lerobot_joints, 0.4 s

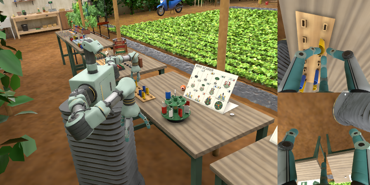R joints 102 61 -77 125 -121 133 107, 368 -289 278, 1 0 -100, -1 100 0, 142, tips 0 -82 147, 71 41 147, -71 41 147. L joints 101 121 -101 64 -126 103 -4, 9 792 87, 0 0 -100, 8 100 0, 19, tips 0 17 146, 15 -9 146, -15 -9 146. Torso joints 320. Base. Camera 762 -1210 942, -32 85 -42, 95 31 -9
{"right_j1.pos": 101.5, "right_j2.pos": 61.5, "right_j3.pos": -76.7, "right_j4.pos": 125.4, "right_j5.pos": -121.2, "right_j6.pos": 133.4, "right_j7.pos": 107.2, "right_grip.pos": 100, "right_thumb_x.pos": 0.0, "right_thumb_y.pos": -81.8, "right_thumb_z.pos": 146.7, "right_index_x.pos": 70.7, "right_index_y.pos": 40.8, "right_index_z.pos": 146.7, "right_middle_x.pos": -70.7, "right_middle_y.pos": 40.8, "right_middle_z.pos": 146.7, "left_j1.pos": 100.6, "left_j2.pos": 121.4, "left_j3.pos": -101.3, "left_j4.pos": 64.3, "left_j5.pos": -126.3, "left_j6.pos": 103.3, "left_j7.pos": -3.5, "left_grip.pos": 13, "left_thumb_x.pos": 0.0, "left_thumb_y.pos": 17.0, "left_thumb_z.pos": 146.1, "left_index_x.pos": 15.3, "left_index_y.pos": -8.8, "left_index_z.pos": 146.4, "left_middle_x.pos": -15.0, "left_middle_y.pos": -8.5, "left_middle_z.pos": 146.4, "t1.pos": 319.9, "forward.pos": 0.0, "left.pos": 0.0, "turn_left.pos": 0.0}

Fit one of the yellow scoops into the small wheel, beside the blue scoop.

{"right_j1.pos": 101.5, "right_j2.pos": 61.5, "right_j3.pos": -76.7, "right_j4.pos": 125.4, "right_j5.pos": -121.2, "right_j6.pos": 133.4, "right_j7.pos": 107.2, "right_grip.pos": 100, "right_thumb_x.pos": 0.0, "right_thumb_y.pos": -81.8, "right_thumb_z.pos": 146.7, "right_index_x.pos": 70.7, "right_index_y.pos": 40.8, "right_index_z.pos": 146.8, "right_middle_x.pos": -70.7, "right_middle_y.pos": 40.8, "right_middle_z.pos": 146.8, "left_j1.pos": 103.2, "left_j2.pos": 121.4, "left_j3.pos": -104.8, "left_j4.pos": 63.6, "left_j5.pos": -125.8, "left_j6.pos": 100.9, "left_j7.pos": -2.7, "left_grip.pos": 4, "left_thumb_x.pos": 0.0, "left_thumb_y.pos": 10.0, "left_thumb_z.pos": 146.1, "left_index_x.pos": 8.6, "left_index_y.pos": -5.4, "left_index_z.pos": 146.5, "left_middle_x.pos": -8.4, "left_middle_y.pos": -5.1, "left_middle_z.pos": 146.5, "t1.pos": 319.9, "forward.pos": -0.1, "left.pos": 0.0, "turn_left.pos": 0.0}
